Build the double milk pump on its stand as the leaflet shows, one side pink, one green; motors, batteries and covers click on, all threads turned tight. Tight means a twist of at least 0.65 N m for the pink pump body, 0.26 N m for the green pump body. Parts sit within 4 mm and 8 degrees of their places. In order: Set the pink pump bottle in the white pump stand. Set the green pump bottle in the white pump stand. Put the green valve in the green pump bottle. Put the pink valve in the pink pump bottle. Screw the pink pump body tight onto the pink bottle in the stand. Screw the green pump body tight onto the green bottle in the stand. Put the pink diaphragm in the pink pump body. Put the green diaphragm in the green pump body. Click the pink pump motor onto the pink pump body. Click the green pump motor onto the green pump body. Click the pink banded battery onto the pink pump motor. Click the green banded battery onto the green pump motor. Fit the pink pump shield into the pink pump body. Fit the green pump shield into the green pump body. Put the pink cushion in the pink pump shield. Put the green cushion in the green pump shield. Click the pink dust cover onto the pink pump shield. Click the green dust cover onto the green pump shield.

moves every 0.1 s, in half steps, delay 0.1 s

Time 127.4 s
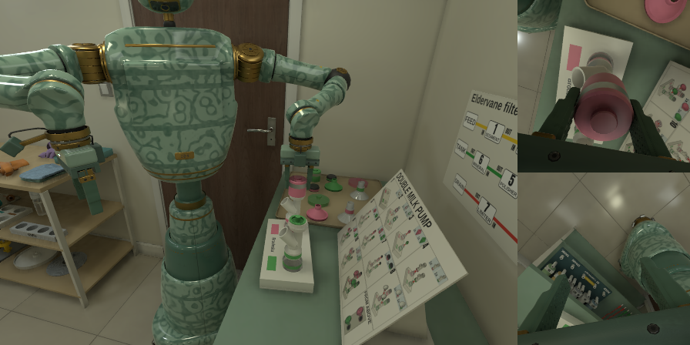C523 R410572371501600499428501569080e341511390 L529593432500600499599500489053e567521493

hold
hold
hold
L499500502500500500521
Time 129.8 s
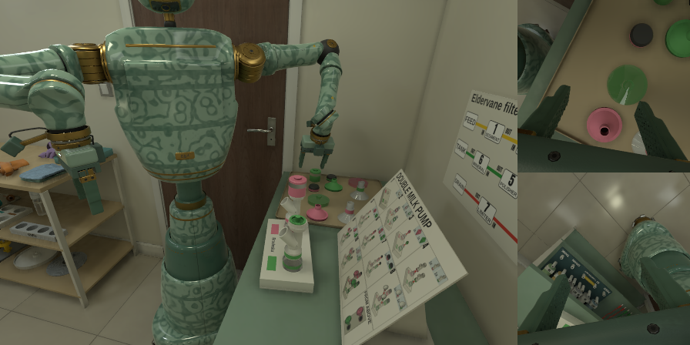C523 R411572371501600499428501569080e341511390 L552601494494594533600505505074e561496525

L536546618511496493500e492488512
L536546618508498494500e495492509
L536544618505500494500
L536544618
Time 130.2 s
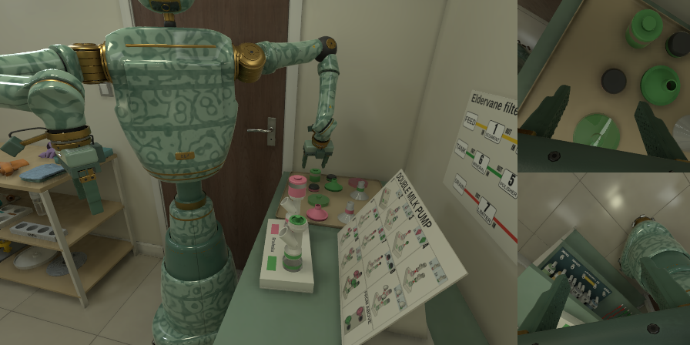C523 R411572371501600499428501569080e341511390 L560612519497592539600500507074e560494527

L536542615500502497500
L534538605496504499500
L528528579492504501500
L521516549492504501500
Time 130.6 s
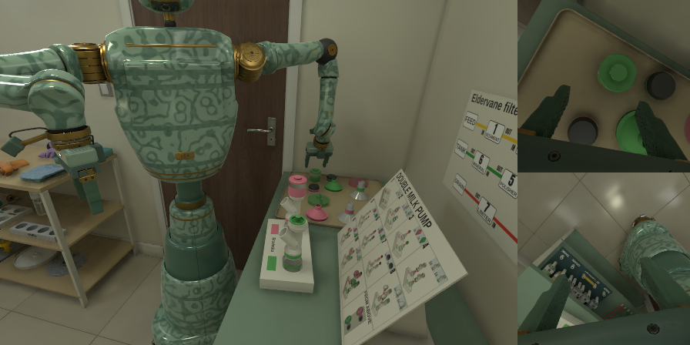C523 R411572371501600499428501569080e341511390 L567620541498593536600500504074e561496526

L510508522494504500500
hold
hold
hold
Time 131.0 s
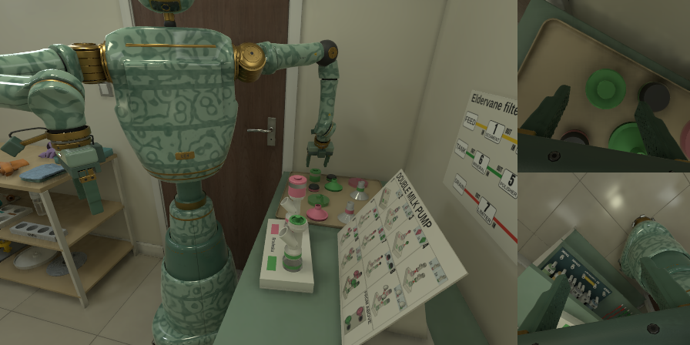C523 R411572371501600499428501569080e341511390 L568621544499594534600501502074e561497525

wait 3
L498498499
hold
hold
L500500500
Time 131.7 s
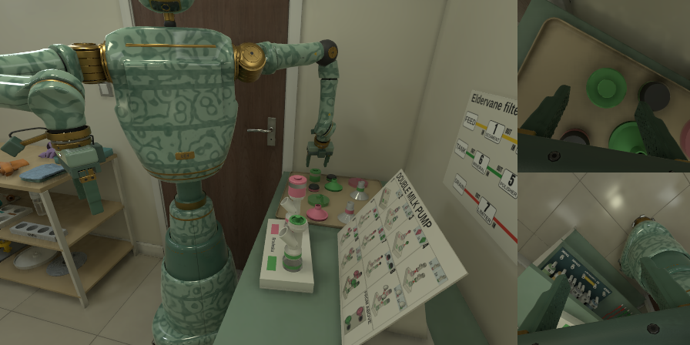C523 R411572371501600499428501569080e341511390 L568621544499594534600501503074e561497526

hold
L502512504
L504532511
L503546515502500501500
L504548517
